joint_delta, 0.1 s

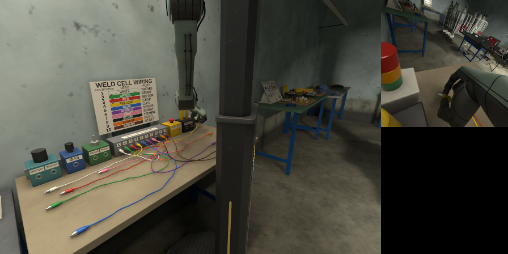R joints 64 23 70 -33 -85 103, 246 -589 64, 18 -20 -96, -94 -32 -11, 0, tips 22 42 127, 26 69 130, 8 54 75, -14 52 68. Torso joints 774. Base. Camera -198 664 458, 36 -88 -30, -93 -37 -3

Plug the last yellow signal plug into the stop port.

R494444614539480397499t504515493i501485492m500499500r500499500 B500500500
